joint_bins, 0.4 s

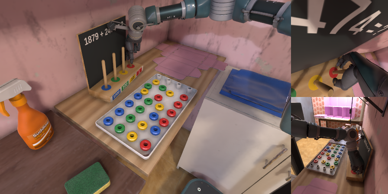R joints 90 18 -105 63 -113 72 -94, 702 -86 73, -12 8 -99, 81 -56 -15, 39, tips 15 16 123, 24 70 125, 7 70 125, -10 40 65, -22 40 58. Torso joints 689. Camera 170 425 457, 48 -59 -65, -74 -67 6

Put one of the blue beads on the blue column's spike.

139 144 130 149 131 136 128 85 128 132 129 128 128 128 128 128 128 128 128 129 129 127 128 128
